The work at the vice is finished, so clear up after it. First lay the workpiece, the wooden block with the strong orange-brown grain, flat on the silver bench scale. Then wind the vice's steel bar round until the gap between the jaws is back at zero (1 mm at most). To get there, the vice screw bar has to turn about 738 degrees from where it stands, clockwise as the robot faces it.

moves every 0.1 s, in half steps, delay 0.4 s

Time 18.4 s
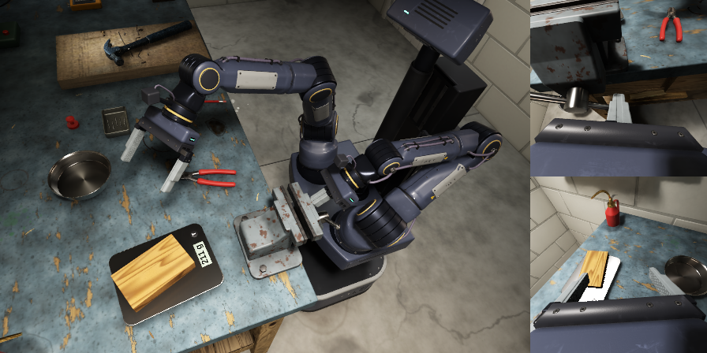C554 R451647353453564438420500560110e542636425 L543696363428563473478516596000e659665406

L533452422
R500500500 L525432438
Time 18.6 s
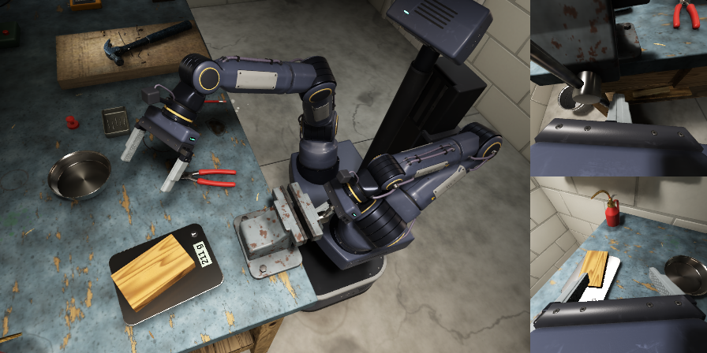C554 R451647353453564438420500560110e542636425 L547700355428564474479516596000e659664406

L515414457
L504404479
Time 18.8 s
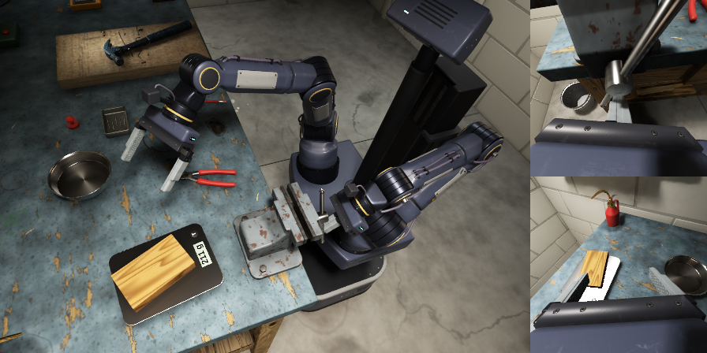C554 R451647353453563438420500560110e542636425 L551699347428564474479516596000e658663405

L491402506e485482502
L481412530e488488504
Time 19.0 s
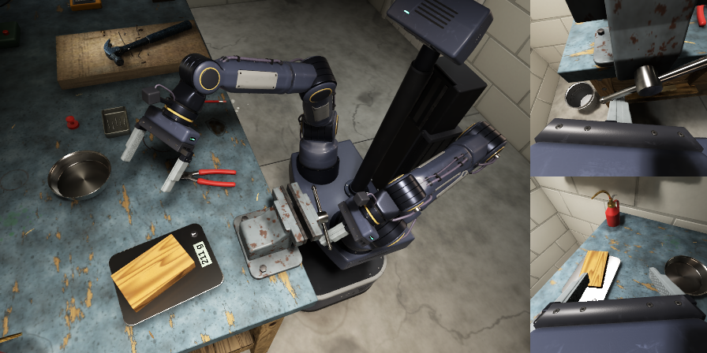C554 R451647353453564438420500560110e542636425 L553693341428565474479515597000e658660403

L471428557e491494506
L463448574e496498507
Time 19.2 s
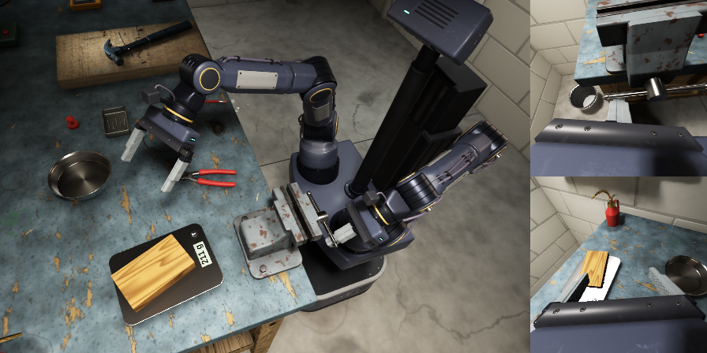C554 R451647353453564438420500560110e542636425 L554684339429565474479515597000e656658402

L461478584e499506509
L462506587e501510513
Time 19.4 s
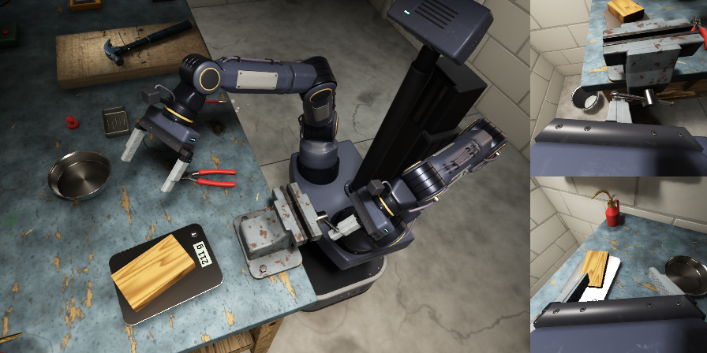C554 R451647353453564438420500560110e542636425 L553678340429565474479516596000e655657402

R502498501 L466536580e505516515
L471560569e511516505
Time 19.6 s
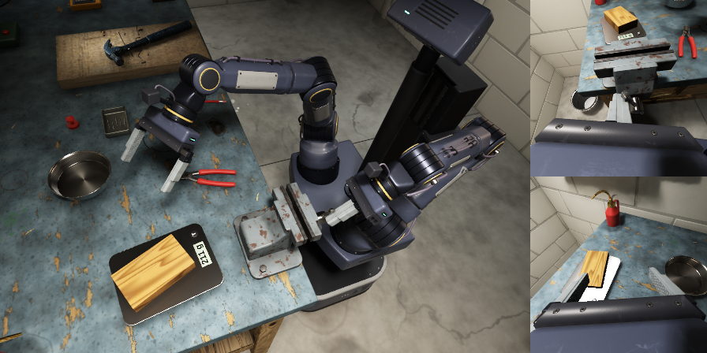C554 R451647353453564439420500560110e542636425 L549670348429565473478516596000e654657403

L481580549e518516495
L493588526e517516496
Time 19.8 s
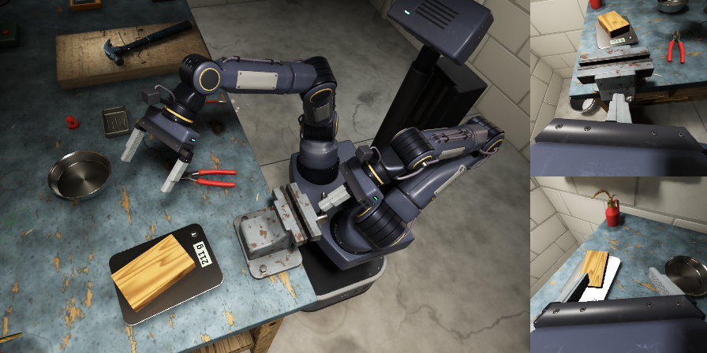C554 R451647353453564439420500560110e542636425 L545671357429565472478516596000e654658405

L506594499e514516500
R501500503 L516590475e511512502
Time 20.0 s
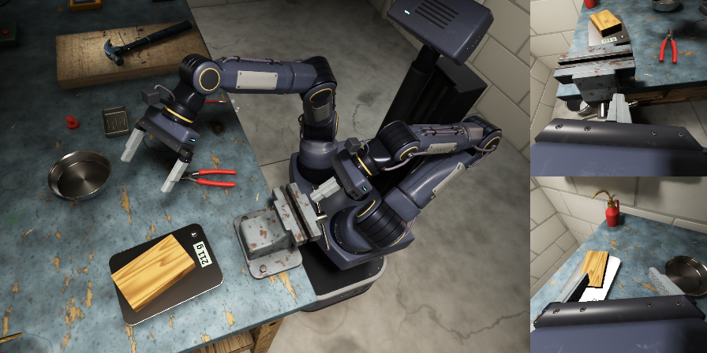C554 R451647353453564439420500560110e542635425 L542675362429564472478517596000e654658406

L528574449e507506497
R502498501 L535556430e501498498
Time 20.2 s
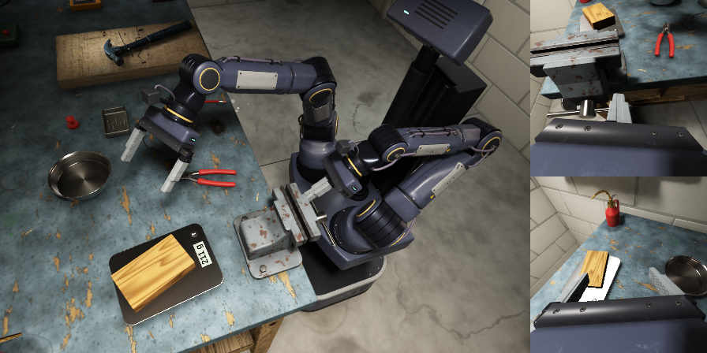C554 R451647353453564439420500560110e542636425 L540686366428564472478517596000e656661406

L539528420e496488491
L540502414e494482487
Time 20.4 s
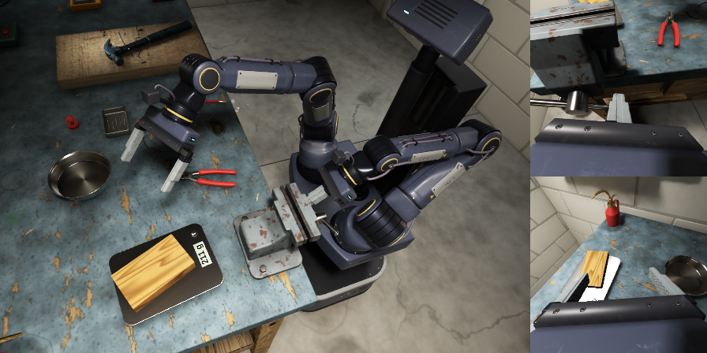C554 R451647353453564438420500560110e542636425 L541694364428563472478517596000e657662407

L536470416e495478482
L530444427e496476481
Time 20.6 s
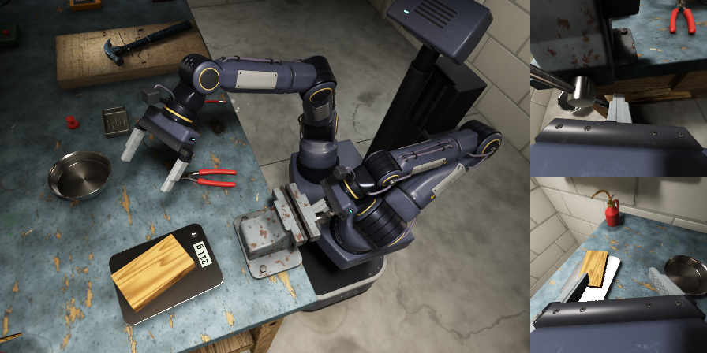C554 R451647353453564438420500560110e542636425 L544700357428563473478516596000e657663406

L520424449e494478484
L512410465e489480491
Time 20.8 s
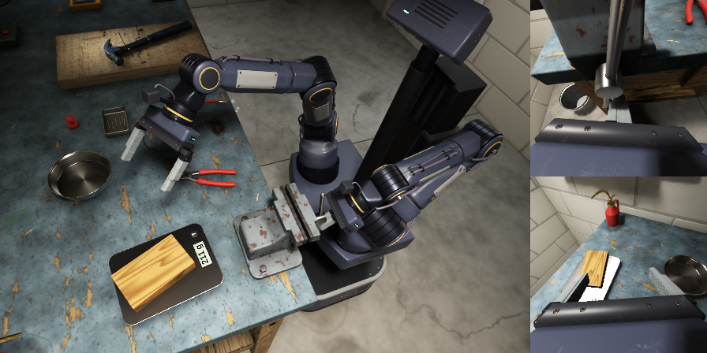C554 R451647353453563438420500560110e542636425 L548700349428564474479516596000e657661405

L500404493e485482502
L487408518e480484509
